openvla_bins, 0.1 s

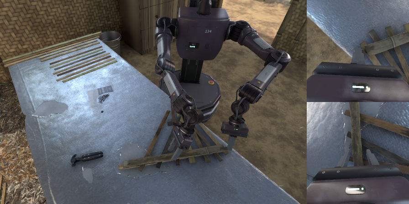R 90 240 873, -41 85 34, -17 -43 89, 53. L 373 222 908, -12 96 27, -97 -16 15, 0. Camera 827, 0 -70 -71

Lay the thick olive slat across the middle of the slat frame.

128 127 127 128 128 128 122 128 128 128 128 128 128 1
